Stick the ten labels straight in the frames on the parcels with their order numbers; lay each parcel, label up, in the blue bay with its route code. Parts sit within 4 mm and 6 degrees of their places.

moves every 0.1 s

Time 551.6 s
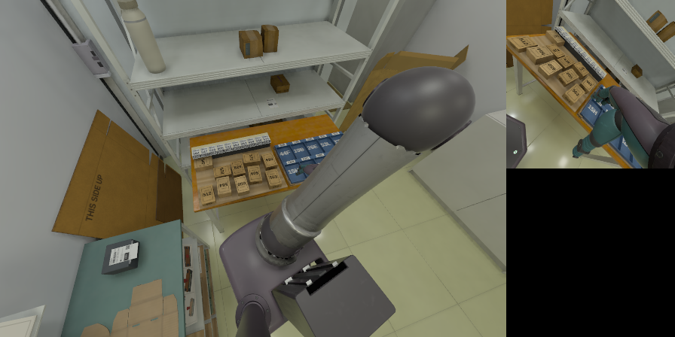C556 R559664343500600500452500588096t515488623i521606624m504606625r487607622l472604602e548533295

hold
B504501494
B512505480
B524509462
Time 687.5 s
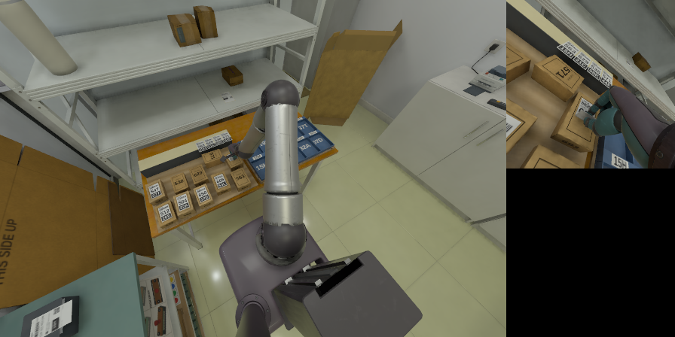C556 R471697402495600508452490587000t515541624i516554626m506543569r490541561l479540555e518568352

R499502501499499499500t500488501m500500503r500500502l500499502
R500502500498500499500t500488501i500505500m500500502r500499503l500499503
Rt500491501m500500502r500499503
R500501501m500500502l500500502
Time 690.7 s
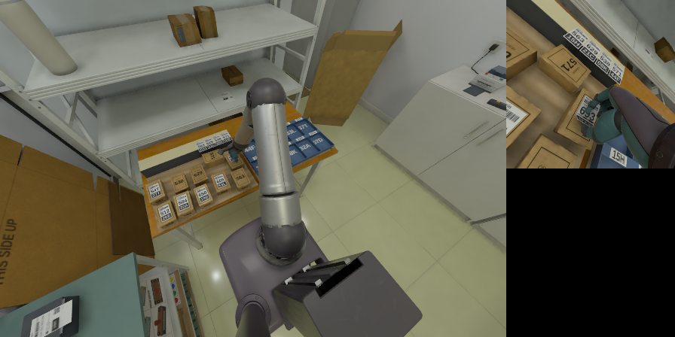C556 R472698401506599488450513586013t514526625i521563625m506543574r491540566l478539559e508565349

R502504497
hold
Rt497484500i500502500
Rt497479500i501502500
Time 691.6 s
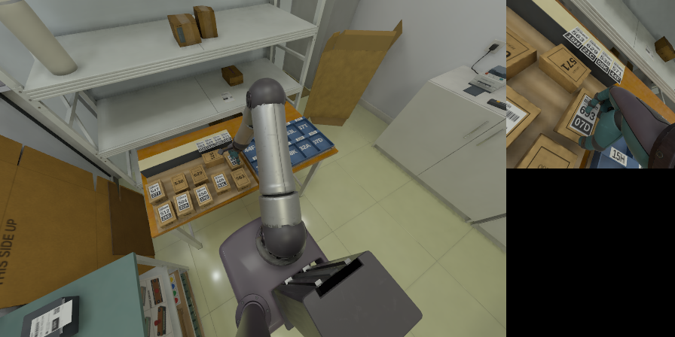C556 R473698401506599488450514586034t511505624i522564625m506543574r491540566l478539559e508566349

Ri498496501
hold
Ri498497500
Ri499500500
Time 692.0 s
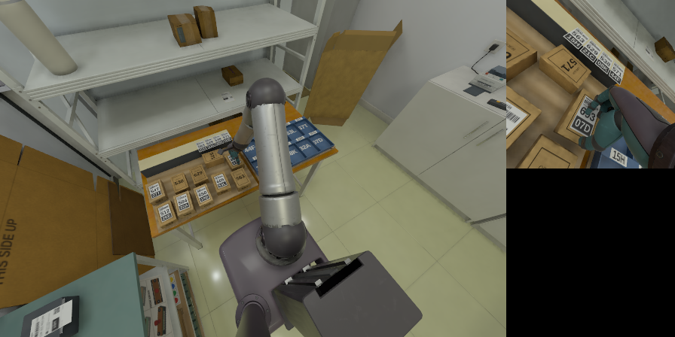C556 R472698401506599488450513586032t511505624i520560625m506543574r491540566l478539559e508565349

Ri500503500
Ri502506500
Ri503508500
R502502497500500500500t504509501i499510501
R502497497502500501500t504515500i494510501
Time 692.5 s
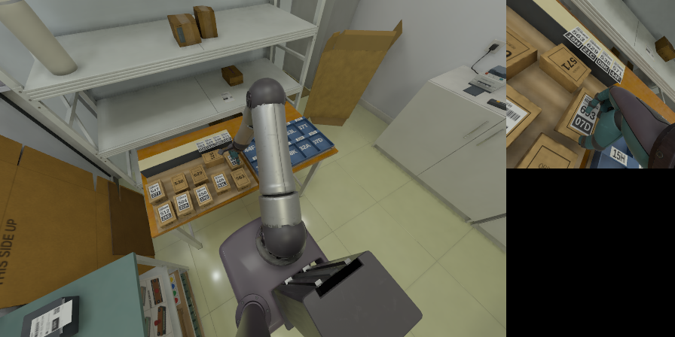C556 R473698401506599488450514586030t512509624i520564624m506543574r491540566l478539559e508566349

R502493497505500503500t504514500
R500494503509500505500t502505499i496502500
R496498507511500506500t502514498i501485496m500500498r499500498l501500498
R496506508509500505500t502524494i503473491m500500497r500500497
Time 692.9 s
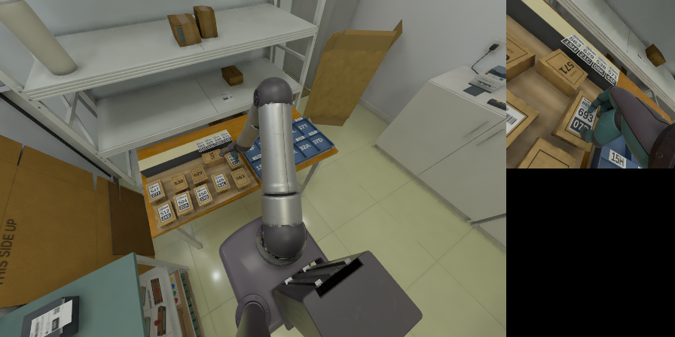C556 R472697402501600497450503587013t516525623i516561623m506543573r490540565l479539558e513565350

R497510506t500504500i500501500m500500501r499500500l500500501
R498509502t499492502i498516504r500500502l500500502
R500503501r500500502
R501494498t499489502i499510502
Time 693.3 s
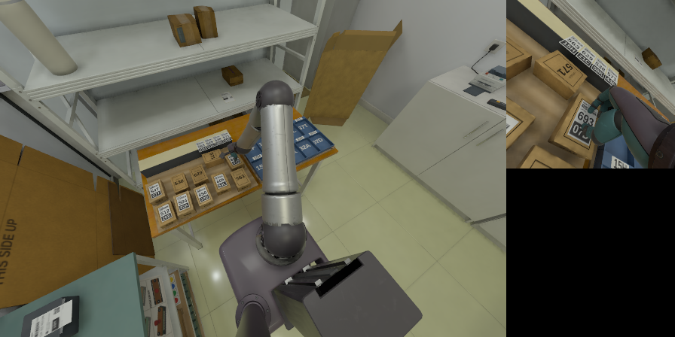C556 R471698404499600501450499587014t516527623i515568624m506543575r490540566l479539560e515568352

R501487498t499490502i499508502
R501486499
Rt500499500i500501500
Rt500502499i500498499
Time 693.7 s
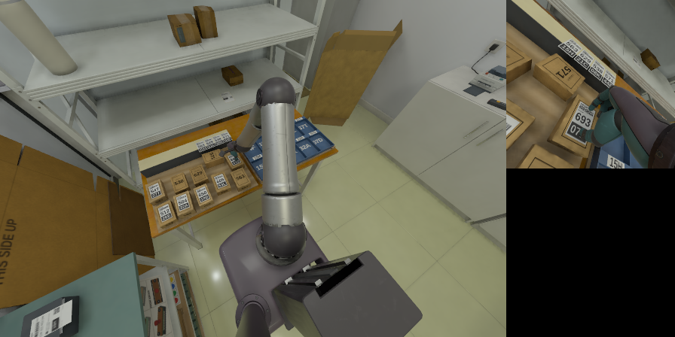C556 R471695404500600500450499587024t515519625i515574626m506543575r490540566l479539560e515565350

hold
Rt500502500
hold
R498496499504500502500t500504500i500496500
R494489498510500505500t500504500e516501501
R488484498516500509500t500504500i500496500e520503502
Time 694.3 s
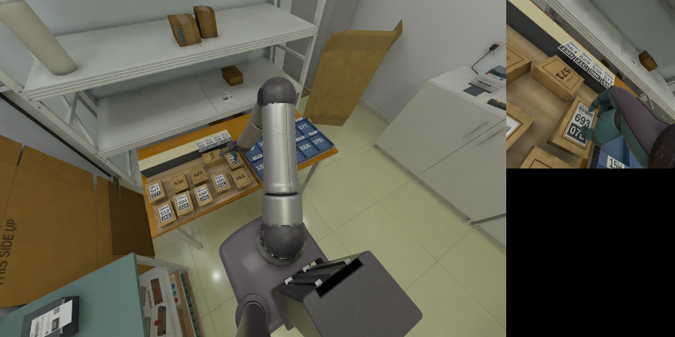C556 R471694404498600504450495586018t515524624i515569625m506543575r490540566l479539560e517565350

R482481498519501511500t501510498i501491498m500500499r500500499l500500499e518506504
R473484498520501512500t500501500i500499500m499500500r499500500l501500500
R462489499520501512500t501512497i502488497m500500498r500500499l500500499
R451495499520501511500t500498501i500502501m500501500r500500501l500500501
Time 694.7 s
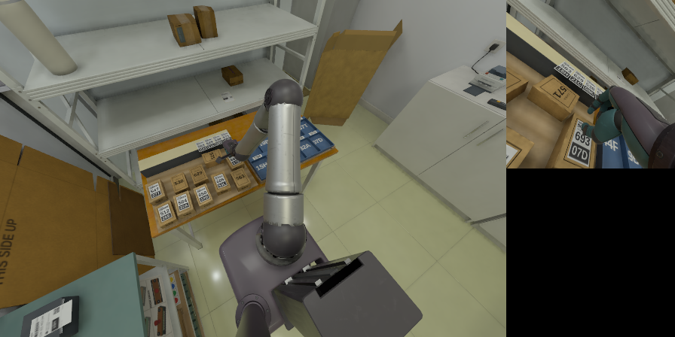C556 R464688404487596523452473584010t515529623i516565625m506543574r490540566l479539559e520568352

R442499500520501511500t500496501i499504501m500500501
R438502501520501511500m500500501
R439503502520500511500
R445506506520500511500
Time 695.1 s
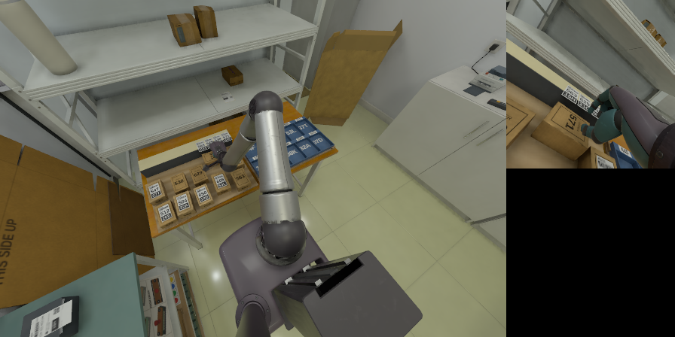C556 R442688406474585547459447574014t515526624i515567625m506544574r490540567l478539560e508580357

R453511513519500511500r500500499e470556513
R466512515515501509500
R481509510
hold
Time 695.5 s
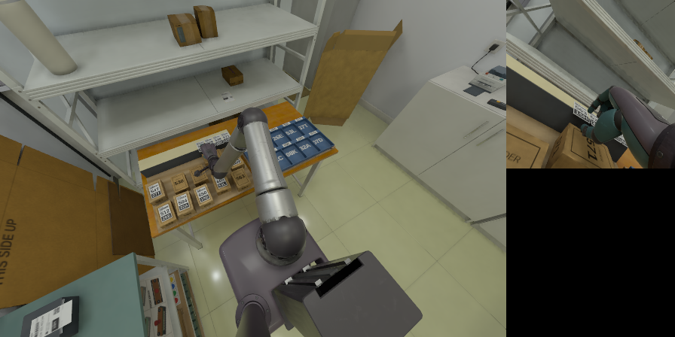C556 R428691410467572561466431563014t515526624i515567625m506544574r490540566l478539560e500596360

hold
hold
R496503507t500504500i500496500
R491506513t500511498i501490498m500500499r500500499l501500499
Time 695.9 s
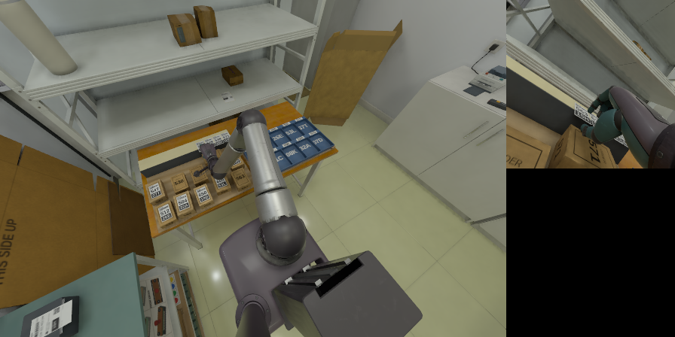C556 R427691411466571562466430562013t515527624i515567625m506543574r490540566l478539560e499597361

R489506518t500503500i500497500m499500500r500500501l501500500
R490503518t501512496i502488496m500500499r500500499l500500499
R494500513t500498500i500501500m500500501r500500501l500499500
Rt499496501i499504501l500499500
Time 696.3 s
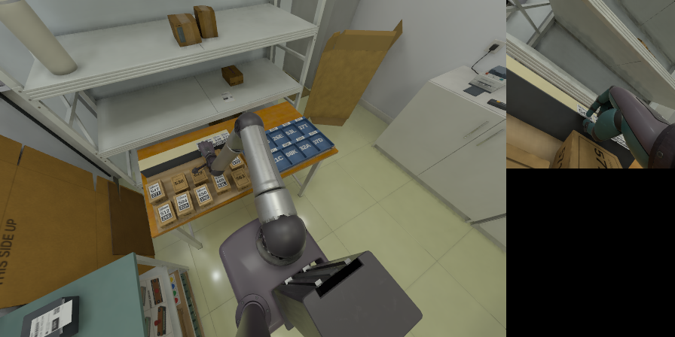C556 R424693417466571562466430563000t516537622i517556623m506543574r490540566l479539559e497600361

Rt499493502l500500501
Rl500501500
hold
hold
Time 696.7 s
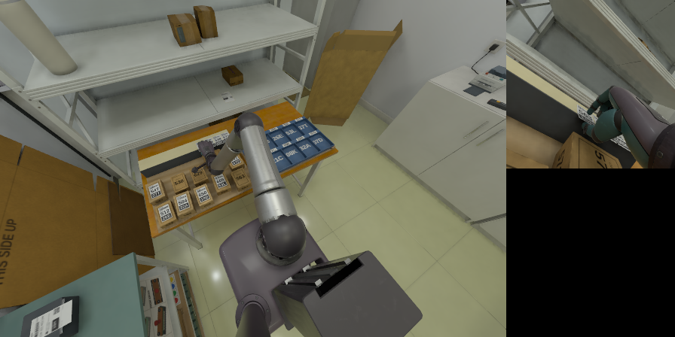C556 R423693417466571562466430563008t515530624i515563625m506544575r490540567l478539560e497600361

R501498498t500505500i500496500
Rt500504500
R502497497t500504500i500496500
R503497497t500503500i500495500
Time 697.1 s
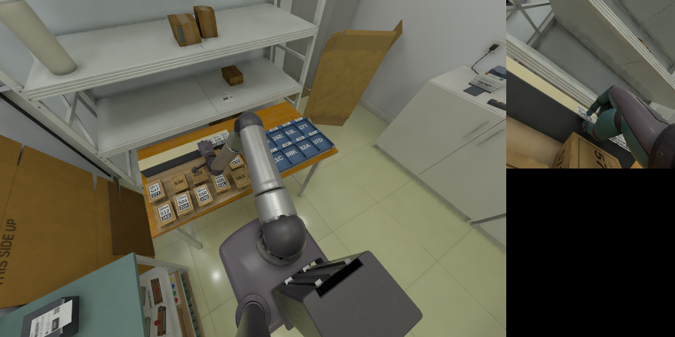C556 R423693417466571562466430563003t515534624i516559625m506544575r490540567l478539560e497600360

R503496496t500503500
Rt500503500i501495500
R502497497t500504500i501495500
Ri501495500
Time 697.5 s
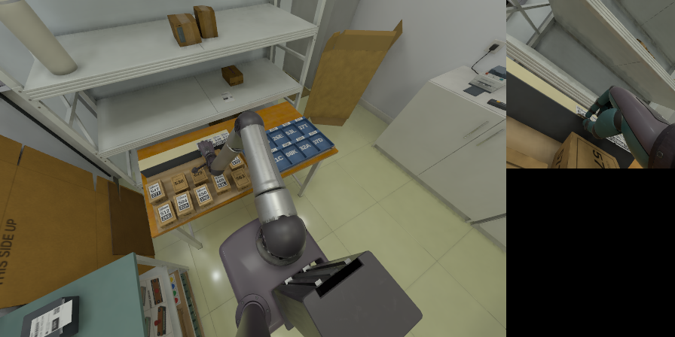C556 R424692416466571562466430562000t515537624i516554626m506544575r490540567l478539560e497599360

Rt500504500
R501497499t500504500i500499499
R500486500t500505500
R500473501t501504498i501494498m500500499r500500499l501500499
